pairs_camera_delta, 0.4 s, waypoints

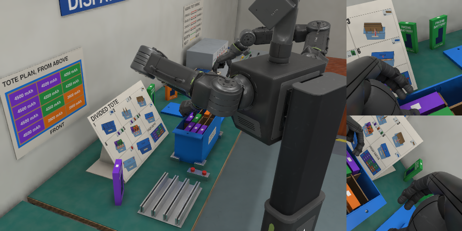R 231 -193 1516, -2 88 47, -100 -5 5, 36, tips 12 15 105, 20 64 105, 5 64 106, -8 34 55, -18 32 50. L 74 -9 1442, 17 53 83, 92 21 -33, 22, tips 13 -20 104, 20 -54 106, 5 -55 106, -8 -35 48, -18 -33 45. Base. Camera 839, 2 -88 -47

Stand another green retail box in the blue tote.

R: position x=+0 y=+0 z=+0 rotation rx=+0.1 ry=+0.0 rz=-0.1 thumb thumb_x=+0 thumb_y=+0 thumb_z=+0 little little_x=+0 little_y=+0 little_z=+0 | L: position x=+1 y=-28 z=-15 rotation rx=+0.1 ry=+0.0 rz=+0.0 grip=+14 thumb thumb_x=+0 thumb_y=+6 thumb_z=+0 index index_x=+0 index_y=-9 index_z=+0 middle middle_x=+0 middle_y=-9 middle_z=+0 ring ring_x=+0 ring_y=+1 ring_z=+5 little little_x=+1 little_y=+1 little_z=+2 | base forward=+0 left=+0 turn_left=+0.0
